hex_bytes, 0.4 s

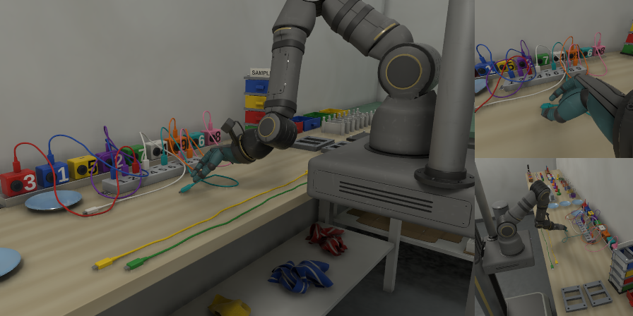R -91 282 885, -73 66 -18, -24 0 97, 11, tips 13 23 105, 13 56 106, 5 37 62. Base. Camera 326, 0 26 96, 100 0 0

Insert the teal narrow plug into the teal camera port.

7FF806809800800800DBC800800800800800800800800800800800800
